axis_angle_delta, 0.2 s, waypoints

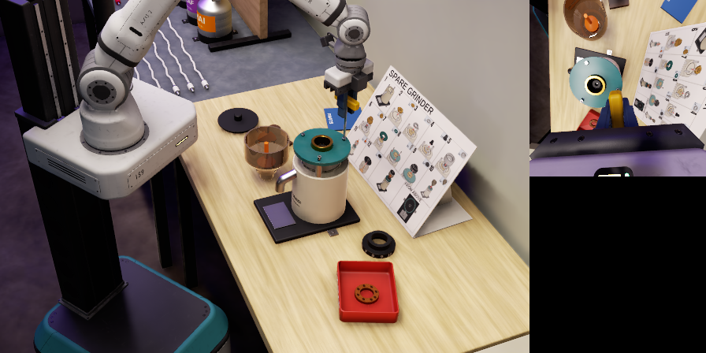R 518 309 300, 0 1 -100, 29 96 1, 16. Base. Camera 1201 -1017 1343, -43 63 -64, 82 57 0

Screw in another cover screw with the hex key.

position: 0.0 0.0 -0.3; rotation: 0.00 0.00 -1.00 27.0; gripper: 0.0
base: 0.0 0.0 0.0
